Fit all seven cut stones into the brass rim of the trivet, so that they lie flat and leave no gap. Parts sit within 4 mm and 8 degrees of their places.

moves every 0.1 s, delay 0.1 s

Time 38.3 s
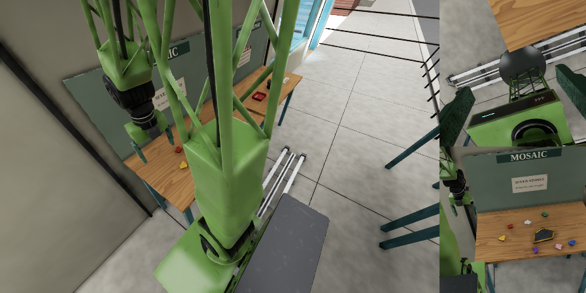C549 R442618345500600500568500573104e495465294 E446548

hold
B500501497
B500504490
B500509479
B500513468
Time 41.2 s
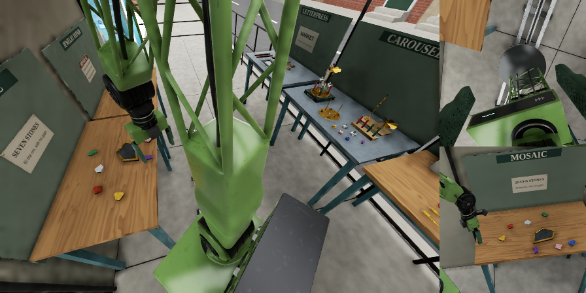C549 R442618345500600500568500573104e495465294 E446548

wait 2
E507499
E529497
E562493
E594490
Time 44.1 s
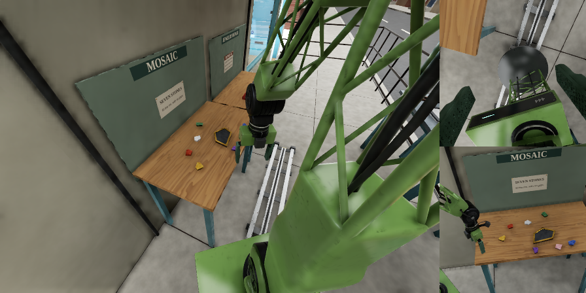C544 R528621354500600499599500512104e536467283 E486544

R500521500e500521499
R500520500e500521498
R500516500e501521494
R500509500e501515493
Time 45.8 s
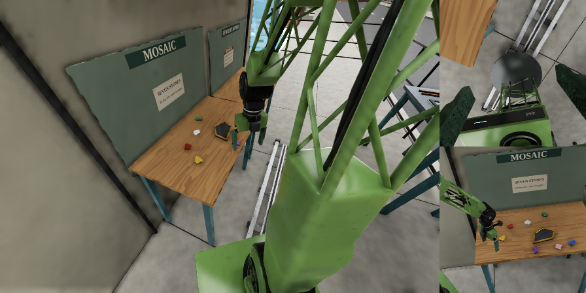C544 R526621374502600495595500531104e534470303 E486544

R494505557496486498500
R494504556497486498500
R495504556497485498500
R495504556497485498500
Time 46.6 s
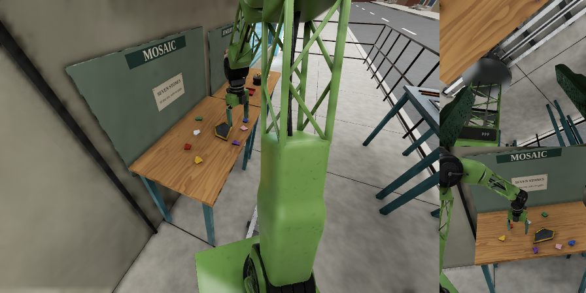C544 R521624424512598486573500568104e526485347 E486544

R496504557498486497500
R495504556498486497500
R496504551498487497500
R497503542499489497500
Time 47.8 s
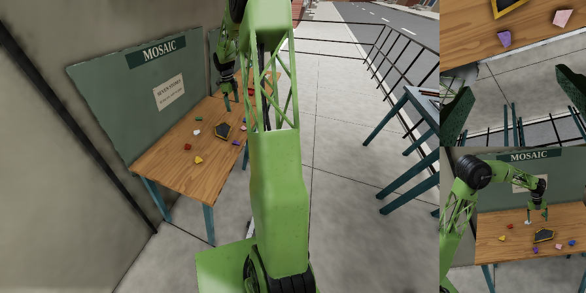C544 R518627462524596487547500588104e519503375 E486544

R507518509501505502460
R512528514502508503460
R517539521503510504461
R519543522504511505500
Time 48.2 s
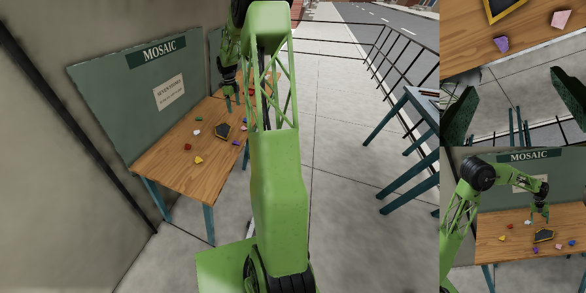C544 R521634466521597487553500585084e522507380 E486544

R520544523504511505500
R519545524504511505500
R519545524505512505500
R519544524505512505500
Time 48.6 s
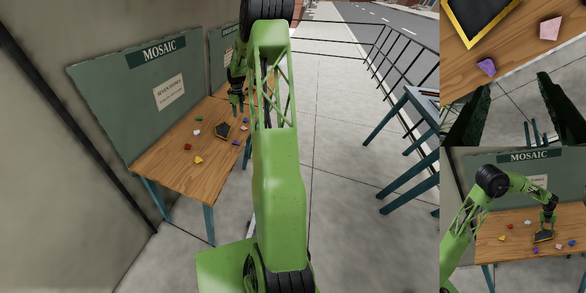C544 R529653476511599490567500575058e528518393 E486544

R520543524505512505500
R520543524505511504500
R518540521505510503500
R514533518505508503500
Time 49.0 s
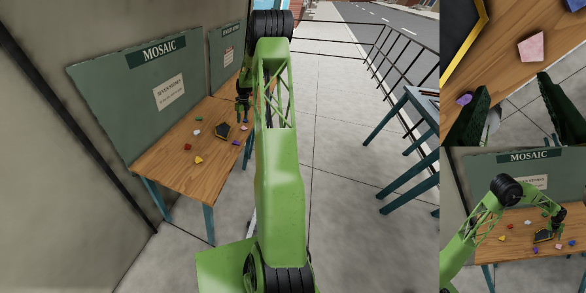C544 R537673487503600495579500561058e536531405 E486544

R510521512503506502500
R505510506502503501500
R501503502
hold
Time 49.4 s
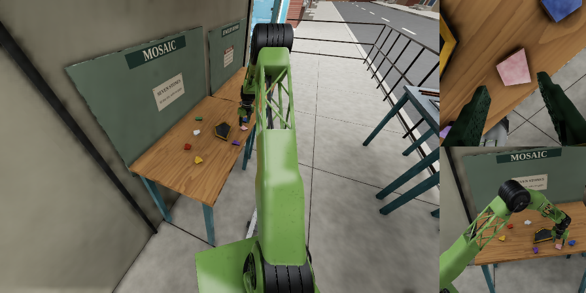C544 R542683492500600500584500554058e540538410 E486544

hold
hold
R499504502
R498509504
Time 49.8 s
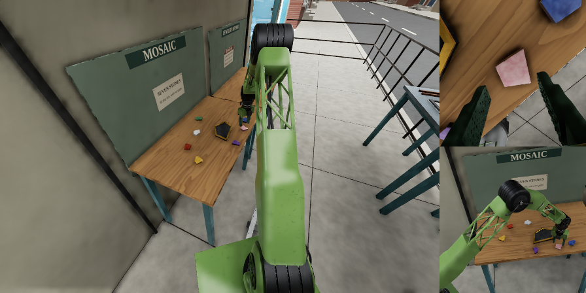C544 R542683492500600500584500554058e541538411 E486544

R497515506
R497518506
R497518504
R498515502
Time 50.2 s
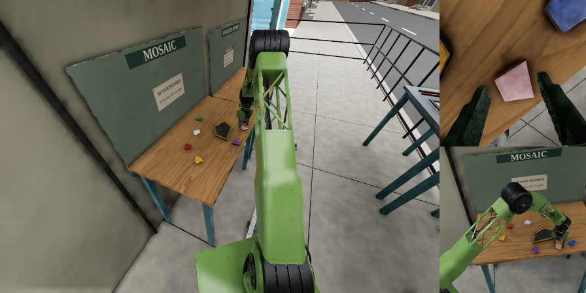C544 R541690495500600500584500554058e540543414 E486544

R500509500
R500506500500500500481
R500503500
hold
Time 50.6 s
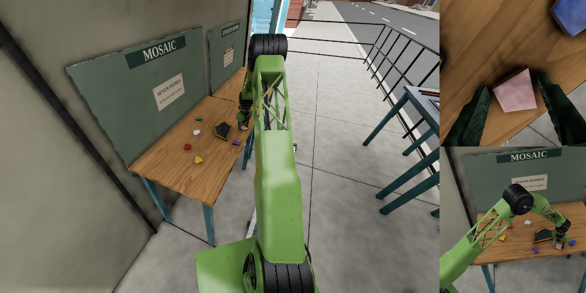C544 R541694495500600500584500554054e540546416 E486544

hold
R500500500
hold
R500500500500500500495
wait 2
R500497500
R500493500
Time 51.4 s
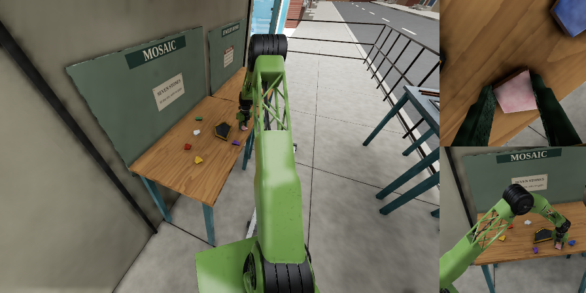C544 R541694495500600500584500554043e540546416 E486544

R500484500
R499477500500502500500
R497475498500507500500
R494477496500514500500
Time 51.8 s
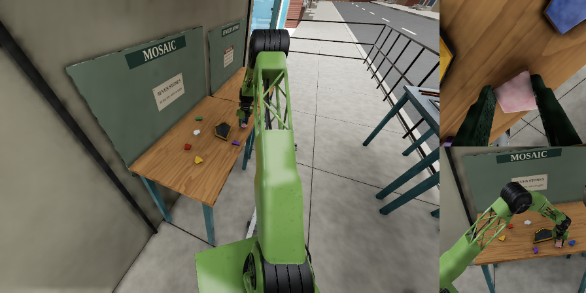C544 R540686495500600500586500552043e540542413 E486544

R489486492499525500500
R485493489499534500500
R484498488500538500500
R484499488500539500500
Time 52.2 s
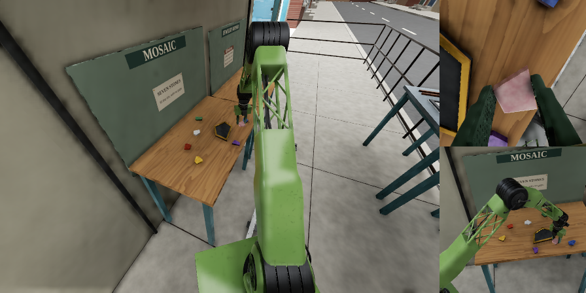C544 R535681491500600500599500513043e537537409 E486544

R484500489500539500500
R483501489500538500500
R484500488500538500500
R484499488500539500500
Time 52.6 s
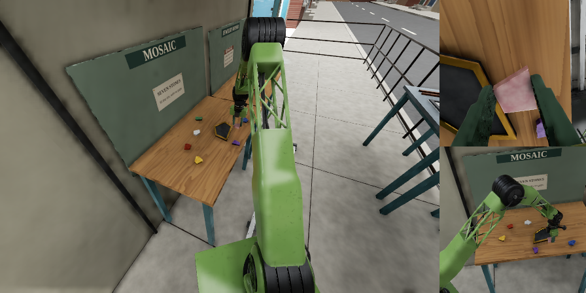C544 R528681486500600500590500456043e532534407 E486544

R483499488500539500500
R483500488500539500500
R484501488500539500500
R484501489500539501500
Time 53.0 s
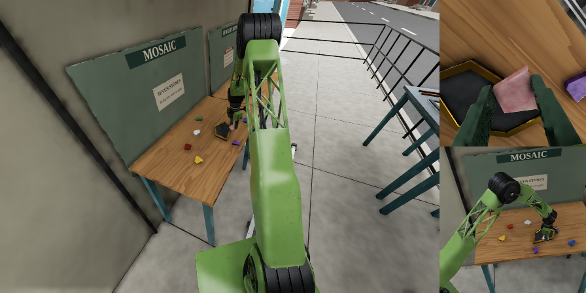C544 R521681481500600500550500414043e527531405 E486544

R483502488500539501500
R484504488500539500500
R484506488499538500500
R484507489499538500500
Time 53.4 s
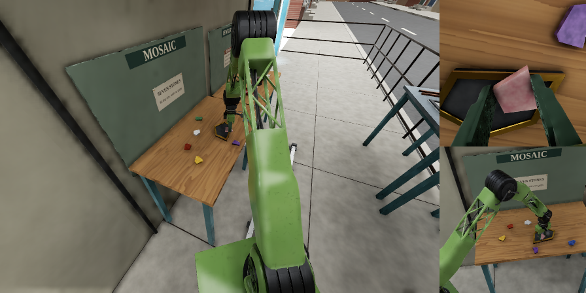C544 R514683475500600500494500400043e523530403 E486544

R484508490500536500500
R487507490500531500500
R492504493500521500500
R496502497500511500500
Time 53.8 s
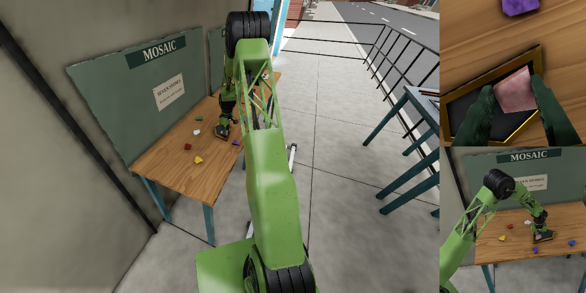C544 R508686471500600500447500415043e518530403 E486544

R498500499
hold
hold
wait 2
R500502500
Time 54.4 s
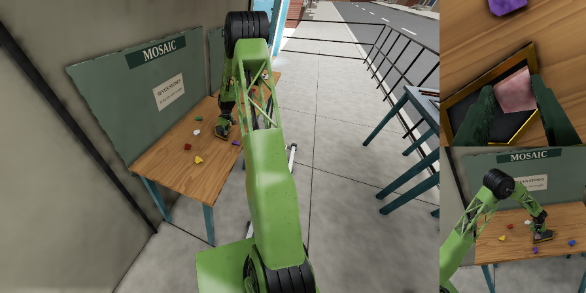C544 R507686471500600500442500418043e517530403 E486544

R500503500
R500504500
R500504500
R500504500
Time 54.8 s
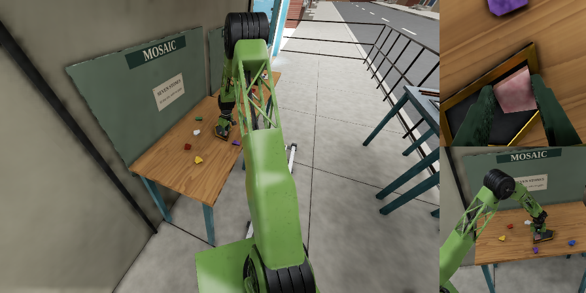C544 R507687471500600500442500418043e517531403 E486544

R500504500
R500504500
R500505500
R500505500
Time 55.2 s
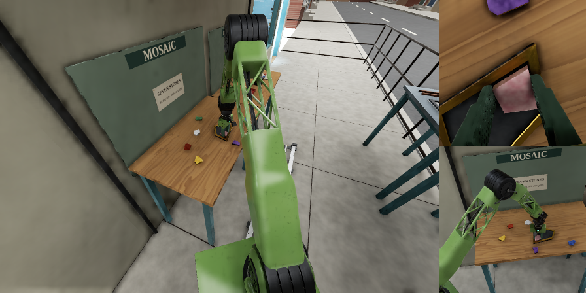C544 R507689471500600500442500418043e517532404 E486544

R500504500
R501502498
R501501497
hold
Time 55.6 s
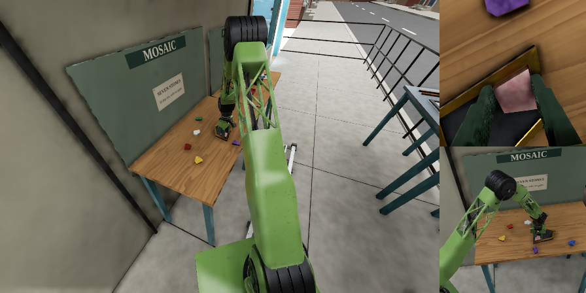C544 R507691470500600500442500418043e517533405 E486544

hold
R500500500500500500510
R500500500500500500506
hold
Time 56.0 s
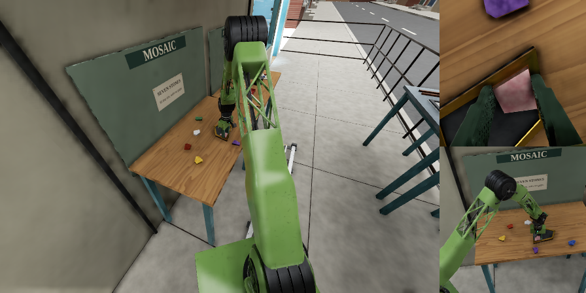C544 R507691470500600500442500418047e517533405 E486544

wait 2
R500499500
R500496500
R501488499
R502480497500499500503
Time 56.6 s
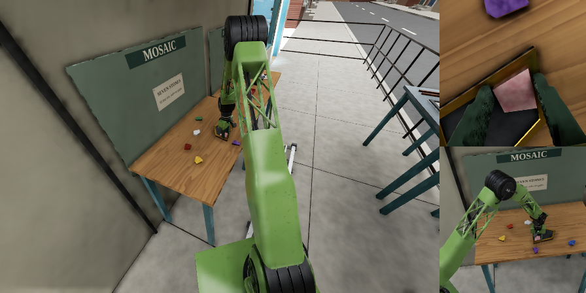C544 R507690470500600500442500418049e517532405 E486544

R508480491500494500500
R517486482500488500500
R524494474500483500500
R527500470500481500500
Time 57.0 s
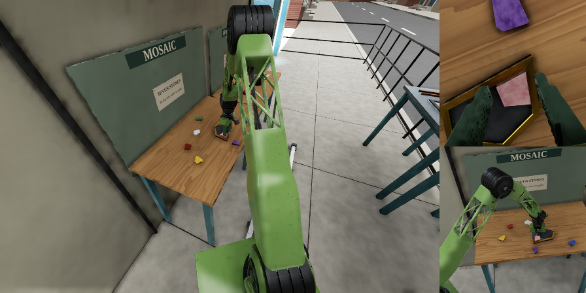C544 R511683466500600500450500413052e520525399 E486544

R522503476500485500500
R514503486500491500500
R506501493500495500500
hold
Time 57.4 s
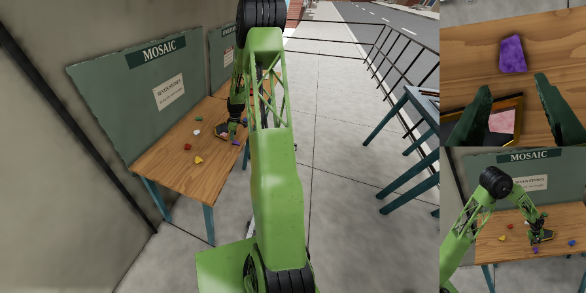C544 R520683456500600501470500405052e526521396 E486544

hold
hold
R501501500
R503504499
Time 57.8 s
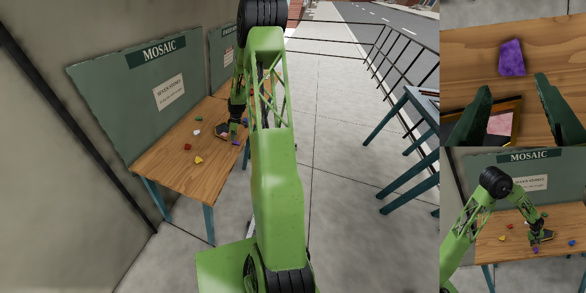C544 R521683455500600500472500404052e526521396 E486544

R504509499
R506514499
R506518498
R505518499
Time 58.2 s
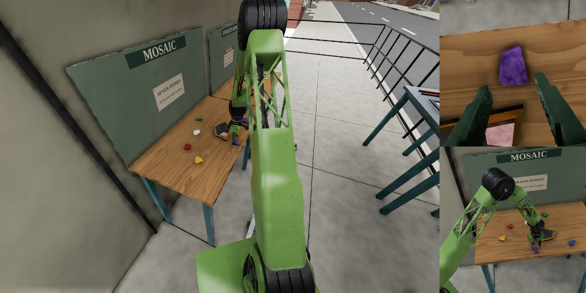C544 R523688455500600500472500404052e527523398 E486544

R502515500
R500509500
R500505500500500500480
R500503500
